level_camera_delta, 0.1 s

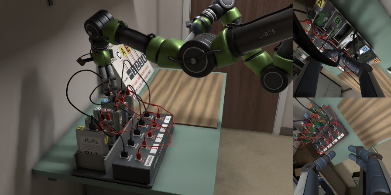R 164 381 1173, -33 92 -20, 70 38 61, 32, tips 0 -25 145, 12 24 147, -12 24 147. L -145 448 1032, 13 98 -12, -38 16 91, 12, tips 0 1 143, 12 -13 143, -12 -42 147. Base. Camera 690, -1 43 90, 100 2 0

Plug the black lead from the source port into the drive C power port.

R500500500500500500499t500500501i500500500m500500500 L500500500500500500488t500479487i500529483m500500500 B500500500
